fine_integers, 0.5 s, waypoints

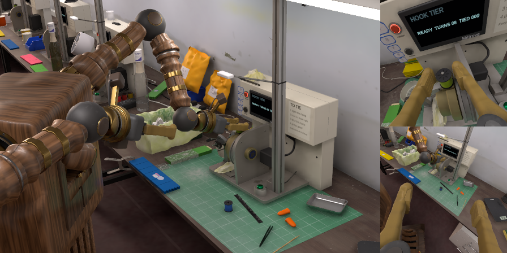R 330 -55 433, 23 88 -41, 95 -29 -9, 100. L 456 506 192, 66 66 -36, 70 -71 0, 31. Camera 636 -1054 881, -19 90 -40, 98 19 -6
33007,-5487,43318,-17832,-12407,-10676,10000,45553,50560,19220,-21090,-8656,-14508,3102

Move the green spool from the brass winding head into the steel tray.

32985,-5512,43327,-17833,-12410,-10696,10000,45571,50505,19273,-21115,-8688,-14506,2
